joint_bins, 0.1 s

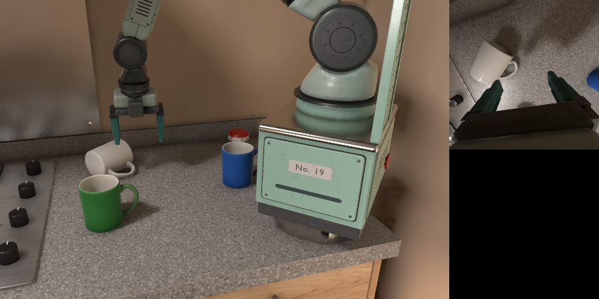R joints -12 44 0 114 -26 20 -92, 451 35 1024, 10 -13 -99, -78 -62 0, 94. Camera -165 748 1389, 43 -81 -40, -88 -47 1

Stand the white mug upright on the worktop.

143 134 140 115 141 139 128 255
